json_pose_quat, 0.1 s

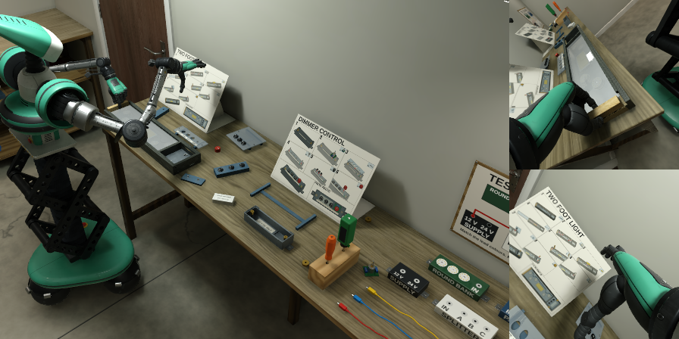R 596 -280 1162, 35 -3 -94, 88 35 32, 96, tips 15 -36 106, 21 129 107, 4 130 108, -13 131 104, -30 123 86. L 402 106 933, 1 0 -100, -1 100 0, 8, tips 17 -30 124, 16 -61 126, 7 -45 62, -10 -43 56, -22 -42 51. Base. Camera -542 -1937 2232, 53 57 -62, 74 -67 2
{"right": {"position": [0.596, -0.280, 1.162], "rotation": [0.153, 0.565, 0.806, 0.089], "gripper": 0.096, "thumb": [0.015, -0.036, 0.106], "index": [0.021, 0.129, 0.107], "middle": [0.004, 0.130, 0.108], "ring": [-0.013, 0.131, 0.104], "little": [-0.030, 0.123, 0.086]}, "left": {"position": [0.402, 0.106, 0.933], "rotation": [0.004, -0.004, 1.000, 0.000], "gripper": 0.008, "thumb": [0.017, -0.030, 0.124], "index": [0.016, -0.061, 0.126], "middle": [0.007, -0.045, 0.062], "ring": [-0.010, -0.043, 0.056], "little": [-0.022, -0.042, 0.051]}, "base": [0.000, 0.000, 0.000]}

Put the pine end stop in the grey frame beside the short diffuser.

{"right": {"position": [0.596, -0.280, 1.163], "thumb": [0.016, -0.036, 0.106], "ring": [-0.013, 0.130, 0.105], "little": [-0.031, 0.125, 0.083]}, "left": {"gripper": 0.011, "thumb": [0.017, -0.028, 0.124], "index": [0.016, -0.064, 0.126]}}
